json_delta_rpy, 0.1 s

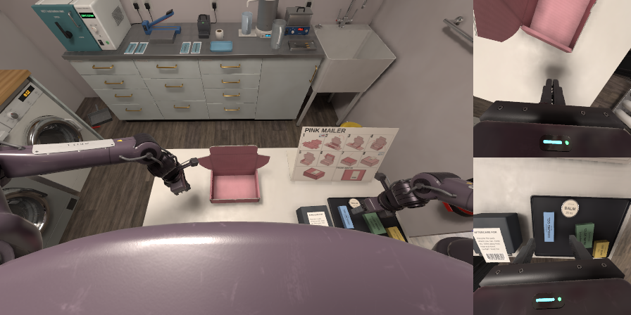R 279 -522 134, 0 1 -100, 13 -99 0, 69. L 366 207 165, 1 -13 -99, -94 -35 4, 2. Base. Head 0 60. Camera 121 -1 839, 50 0 -87, 0 -100 0

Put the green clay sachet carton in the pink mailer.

{"right": {"position": {"x": -7.0, "y": -21.5, "z": 1.4}, "rotation": {"roll": -0.2, "pitch": 0.1, "yaw": 0.3}, "grip": 0.65}, "left": {"position": {"x": -0.3, "y": 1.2, "z": 0.9}, "rotation": {"roll": -0.2, "pitch": -0.2, "yaw": -1.0}, "grip": 0.00}}
